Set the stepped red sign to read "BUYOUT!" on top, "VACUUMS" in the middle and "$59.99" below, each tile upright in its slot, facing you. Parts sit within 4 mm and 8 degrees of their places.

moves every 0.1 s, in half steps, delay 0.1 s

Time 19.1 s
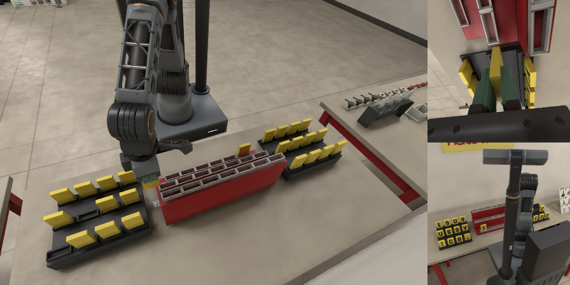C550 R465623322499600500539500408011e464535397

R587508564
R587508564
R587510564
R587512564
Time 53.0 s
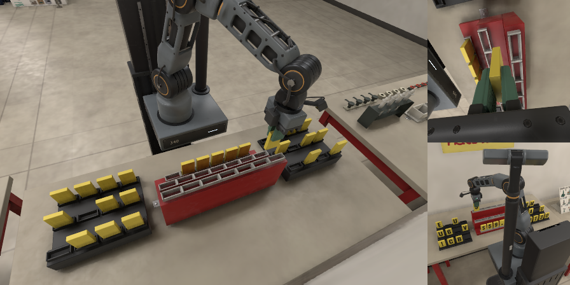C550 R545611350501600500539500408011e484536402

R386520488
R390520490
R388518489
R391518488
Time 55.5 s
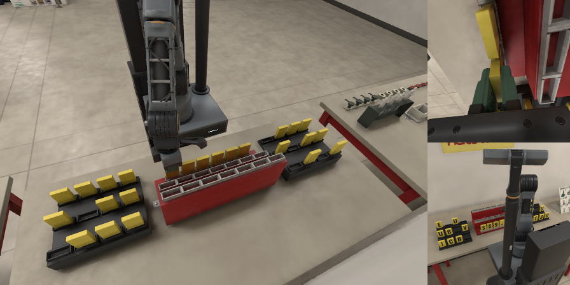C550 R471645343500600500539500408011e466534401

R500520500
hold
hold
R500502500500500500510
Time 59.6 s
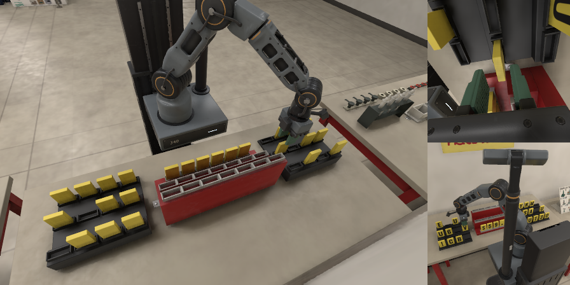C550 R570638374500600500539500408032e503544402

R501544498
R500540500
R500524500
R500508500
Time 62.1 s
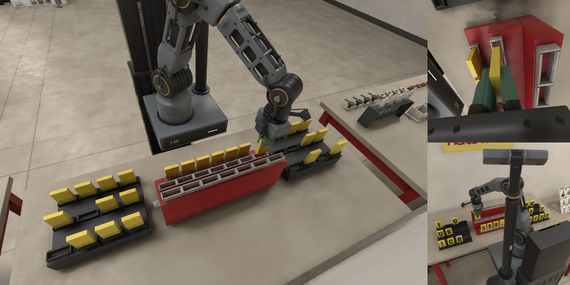C550 R545626358500600500539500408011e485537403

hold
R500510500
R500520500
R500526500
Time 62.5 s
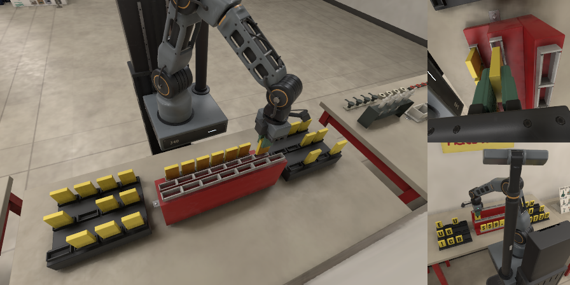C550 R546628358500600500539500408011e486537403

R500526500
R500524500
R500520500
hold
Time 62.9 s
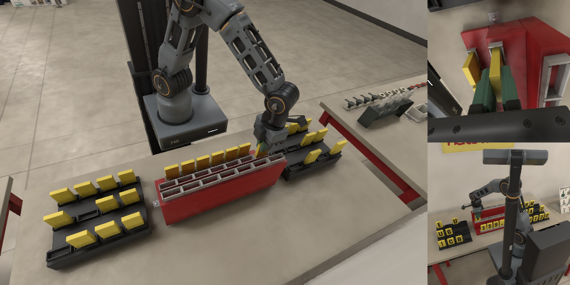C550 R546633358500600500539500408011e488538401

R500504500
hold
hold
R500502500500500500510
R500502500500500500508
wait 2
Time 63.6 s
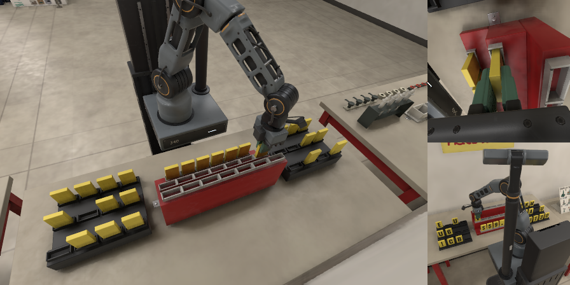C550 R546633358500600500539500408011e488538401

hold
hold
R500492500500500500513
R500482500
R498464499
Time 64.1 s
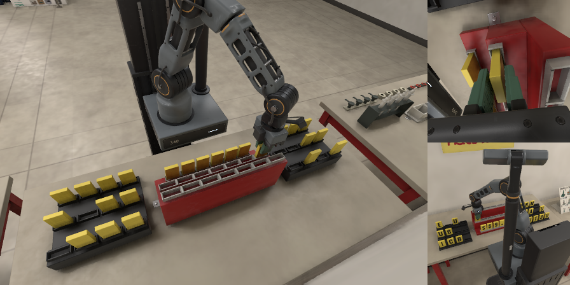C550 R546633358500600500539500408019e488538401

R495446497
R481438493
R462446486
R442466477
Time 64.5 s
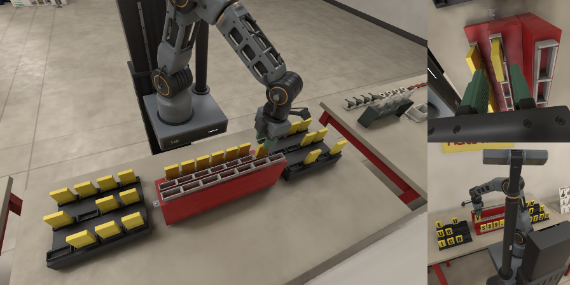C550 R544623358500600500539500408032e483536404

R422490467
R408506463
R402514462
R400518461
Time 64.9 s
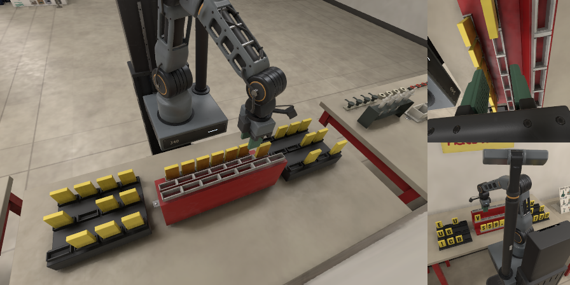C550 R529620351500600500539500408032e475534407

R398518460
R400518461
R398518460
R399518458
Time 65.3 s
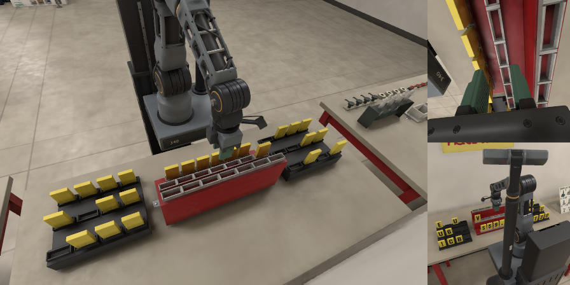C550 R508623343501600501539500408032e470533408

R398518460
R400518461
R398518460
R399518458
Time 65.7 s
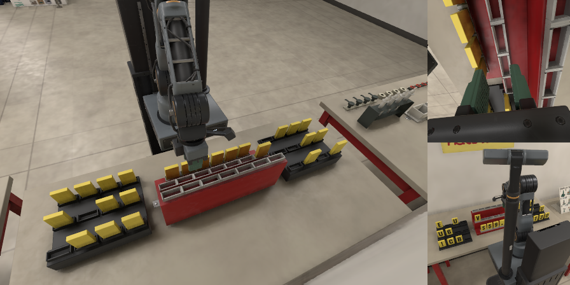C550 R487627335501600501539500408032e468533405

R397518457
R398518460
R398518460
R398518460498500503500
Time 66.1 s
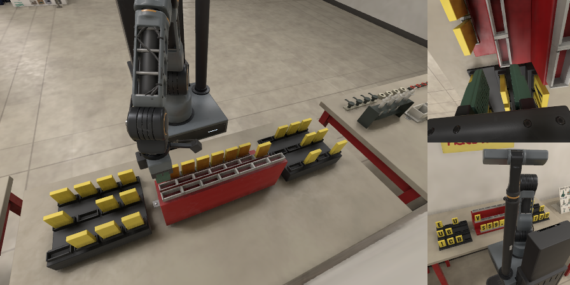C550 R465630326501600501539500408032e465535398

R399518458
R403518460
R404520461
R416520466
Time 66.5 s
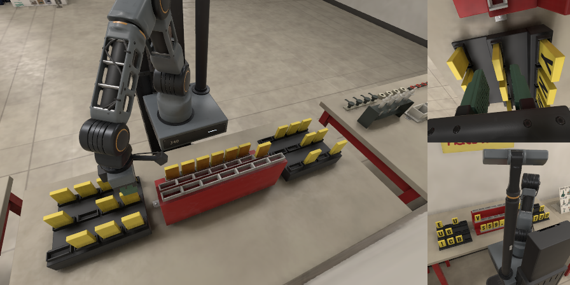C550 R445634318500600500539500408032e458538388

R432516473
R455512482
R480506490
hold
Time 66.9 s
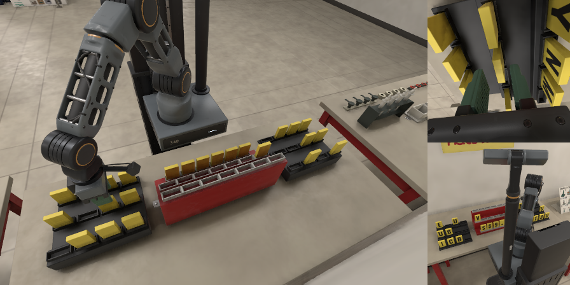C550 R430637313500600500539500408032e452543381

hold
hold
R500520500
R500540500500500500482
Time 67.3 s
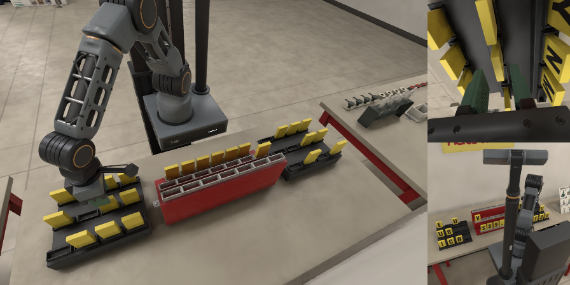C550 R430637312500600500539500408032e452543381

R500548500
R500540500
R500524500
hold
